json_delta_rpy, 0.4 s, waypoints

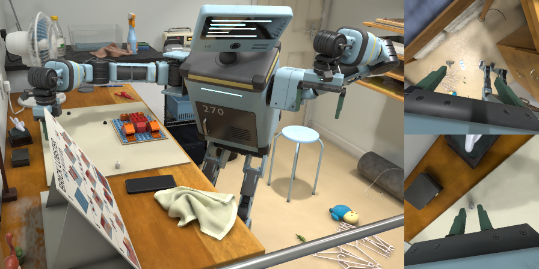R 605 -465 53, 0 0 -100, -93 -36 0, 27. L 333 384 227, 0 0 -100, 0 -100 0, 110. Base. Camera 1498 500 645, -83 -36 -42, -41 91 5

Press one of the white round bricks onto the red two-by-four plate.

{"right": {"position": {"x": 0.0, "y": 0.0, "z": -22.0}, "rotation": {"roll": -0.1, "pitch": 0.0, "yaw": 0.8}}, "left": {"position": {"x": 0.1, "y": 0.0, "z": 0.8}}, "base": {"forward": 0.2, "left": 0.2, "turn_left": 0.0}}
